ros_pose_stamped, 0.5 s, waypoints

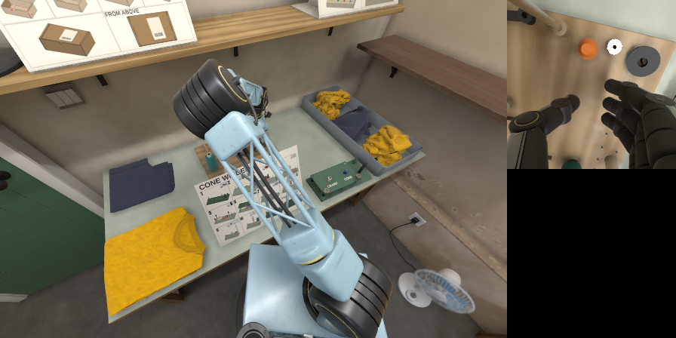R 724 261 863, 0 0 -100, -73 -68 1, 35, tips 0 -31 176, 30 28 178, 0 28 178, -30 28 178. Base. Camera 13 210 1595, 59 5 -81, 9 -100 0
pose: {position: {x: 0.7242, y: 0.2611, z: 0.8630}, orientation: {x: 0.918, y: -0.397, z: -0.001, w: 0.003}}
gripper: {position: 0.0352}
thumb: {thumb_x: 0.0000, thumb_y: -0.0306, thumb_z: 0.1758}
index: {index_x: 0.0303, index_y: 0.0281, index_z: 0.1782}
middle: {middle_x: 0.0000, middle_y: 0.0279, middle_z: 0.1777}
ring: {ring_x: -0.0303, ring_y: 0.0283, ring_z: 0.1783}
base: {forward: 0.0000, left: 0.0000, turn_left: 0.000}

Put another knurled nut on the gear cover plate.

pose: {position: {x: 0.8193, y: 0.4052, z: 0.8404}, orientation: {x: 0.970, y: -0.244, z: 0.001, w: -0.008}}
gripper: {position: 0.0359}
thumb: {thumb_x: 0.0000, thumb_y: -0.0307, thumb_z: 0.1765}
index: {index_x: 0.0303, index_y: 0.0284, index_z: 0.1783}
middle: {middle_x: 0.0000, middle_y: 0.0280, middle_z: 0.1776}
ring: {ring_x: -0.0303, ring_y: 0.0279, ring_z: 0.1776}
